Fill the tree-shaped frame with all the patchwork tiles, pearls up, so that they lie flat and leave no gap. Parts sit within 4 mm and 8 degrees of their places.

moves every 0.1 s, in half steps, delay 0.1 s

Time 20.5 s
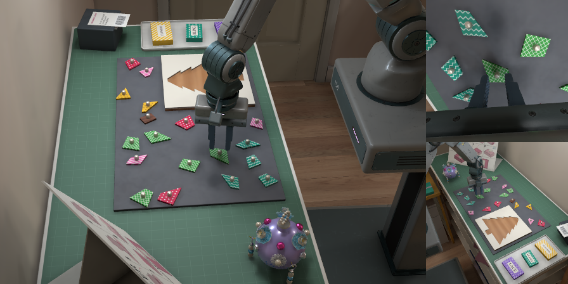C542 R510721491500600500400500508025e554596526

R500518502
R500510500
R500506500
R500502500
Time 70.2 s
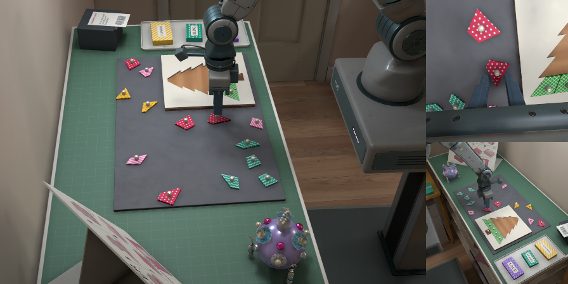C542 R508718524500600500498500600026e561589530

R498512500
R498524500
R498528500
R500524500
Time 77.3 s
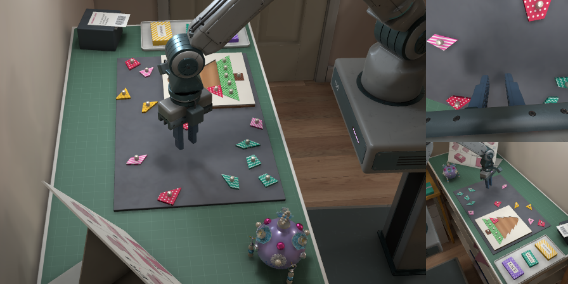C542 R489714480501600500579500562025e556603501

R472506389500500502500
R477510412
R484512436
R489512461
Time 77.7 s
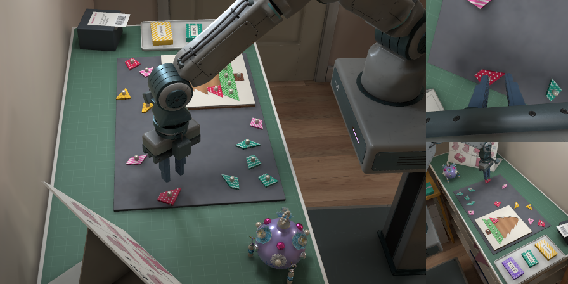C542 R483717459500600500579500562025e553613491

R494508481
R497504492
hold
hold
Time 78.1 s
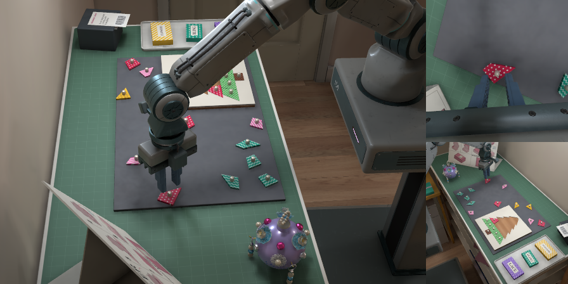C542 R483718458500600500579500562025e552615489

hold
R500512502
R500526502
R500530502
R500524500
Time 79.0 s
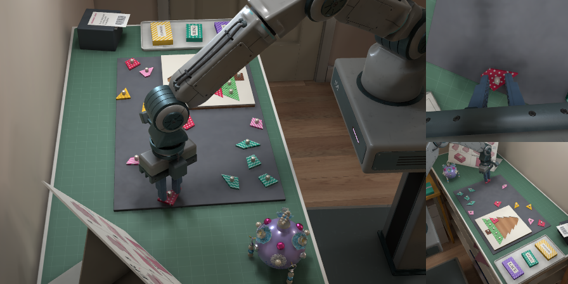C542 R483725458500600500579500562025e550618488

R500498502500500500482
hold
hold
R500500500
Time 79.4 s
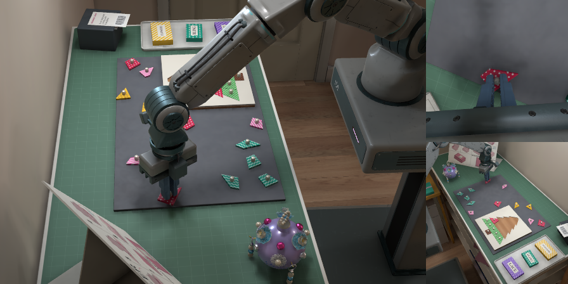C542 R483725458500600500579500562009e551618488

R500500500500500500497
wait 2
R500490500
R500480500
R500470504
R503464508
R505464524498498500500
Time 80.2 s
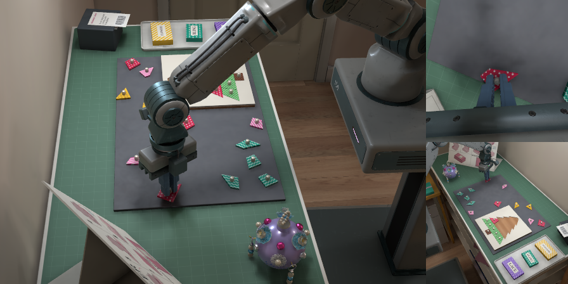C542 R483720458500600500579500562009e552615490

R507468543500494500500
R511478569500492500500
R515488591500492500500
R518494613500490498500
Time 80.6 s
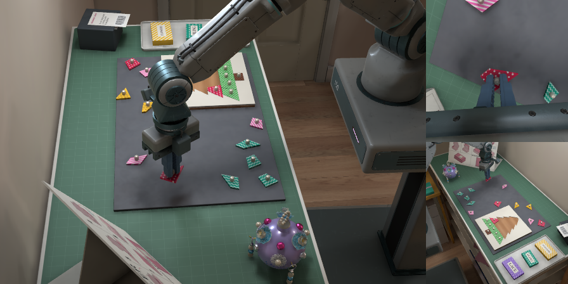C542 R485714470500600500576501565009e555606497

R522496624500488498500
R522500628500486500500
R522500628500486500500
R522500628502488500500
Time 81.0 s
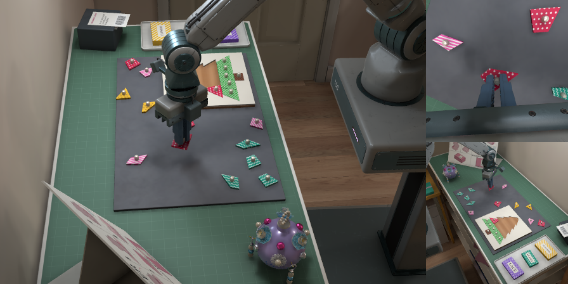C542 R490714500500600499569501573009e556597512

R522500628502488498500
R522500628500488498500
R522498628500488500500
R522498628500488500500
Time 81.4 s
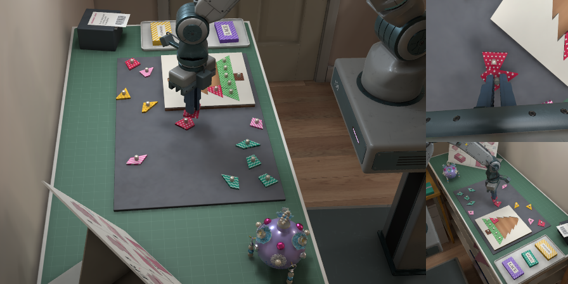C542 R495714527500600499562501579009e557593526

R522500628502486500500
R520500628502486500500
R522500626500488498500
R521504620500488498500
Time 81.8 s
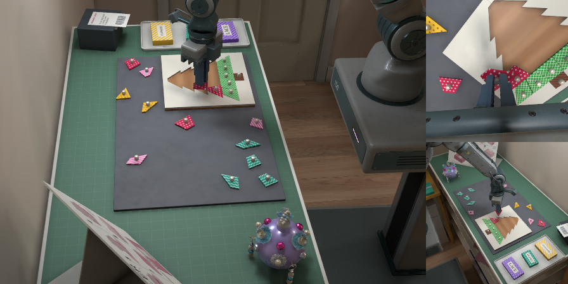C542 R499714552500600500554500584009e559591540

R518508609500490500500
R515510587500492500500
R512512565502494500500
R507512539502496500500
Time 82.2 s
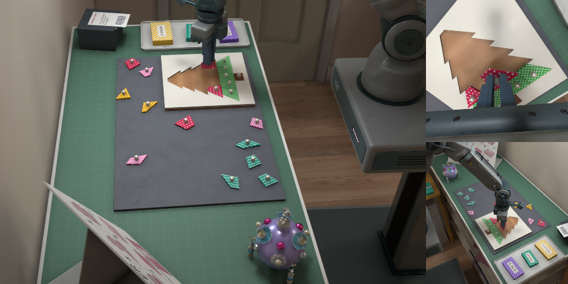C542 R504716575500600499548500588009e558592551

R502510520
hold
hold
hold
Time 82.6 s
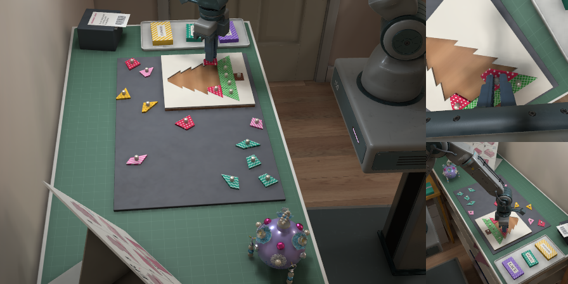C542 R504717577500600500547500588009e558593552

R500500500
R500502500
R500508500
R502514500500498500500
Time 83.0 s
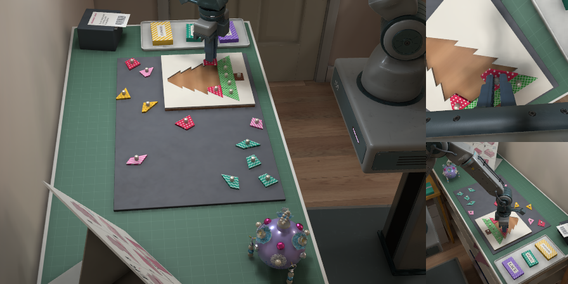C542 R504718577500600500547500588009e557593552

R502516500
R500516500
R500514500
R500512500
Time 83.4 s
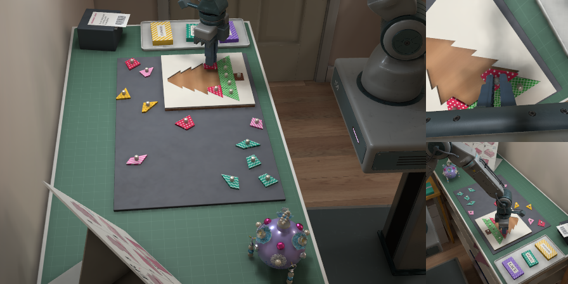C542 R504721577500600500547500588009e555595553

R502508504
R503506506
hold
hold
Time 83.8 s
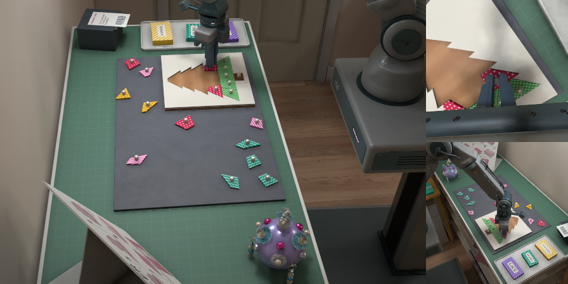C542 R504723578500600500547500588009e555596554

R500500502
hold
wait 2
R500500500500500500512
hold
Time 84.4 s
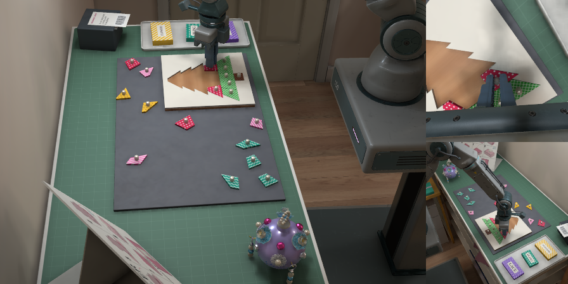C542 R504723578500600500547500588021e555596554

hold
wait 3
R500492500
R500484500
R498476500
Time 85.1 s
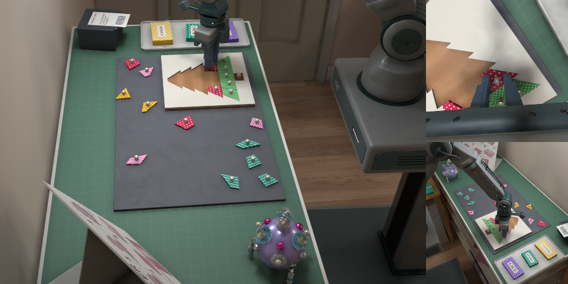C542 R504722578500600500547500588021e555595554

R494472501500500500505
R480474501
R464476503500496500500
R440484504500494500500
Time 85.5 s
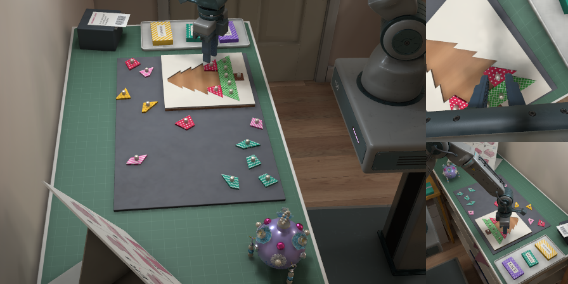C542 R501716578500600500546500589026e556594553

R420492504500492500500
R404498504500492500500
R392500506500490500500
R388502508500490500500
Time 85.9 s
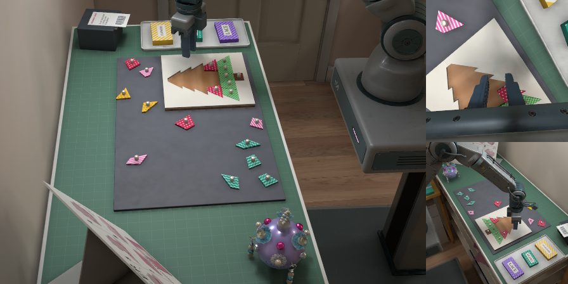C542 R483714580500600500541500591026e546604554

R390502508500490502500
R396504507500490502500
R406506506500492502500
R422510504500494502500
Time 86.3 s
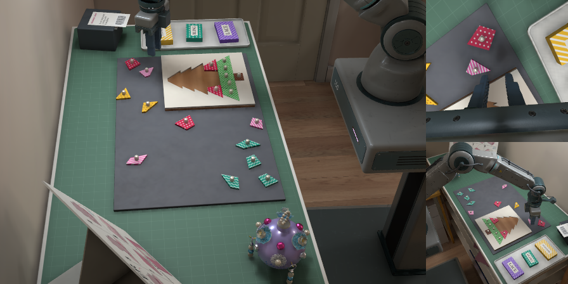C542 R461715581501600500534500594026e535621557

R442512503500494502500
R464510503
R482508502
R492504501
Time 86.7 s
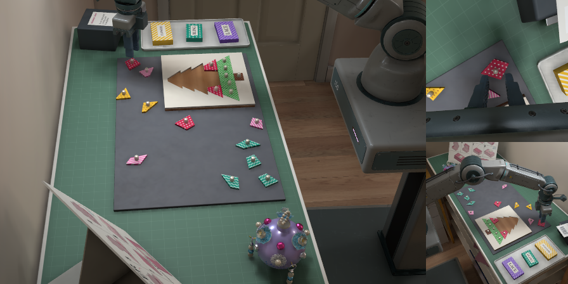C542 R450717582500600500531500595026e530631558

hold
hold
hold
R504512498
